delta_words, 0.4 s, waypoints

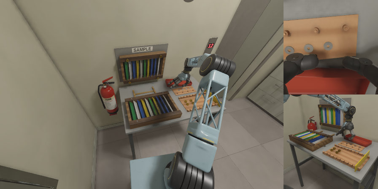R 422 736 880, -7 100 0, -99 -7 -12, 40, tips 0 -33 158, 30 121 160, 0 30 160, -30 123 159. Base. Camera 796, 0 70 71, 100 0 0

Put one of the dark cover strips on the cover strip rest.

R left 1 up 57 tipright 4 open 1t500499499i500505495m500501500r500502499 B500500500
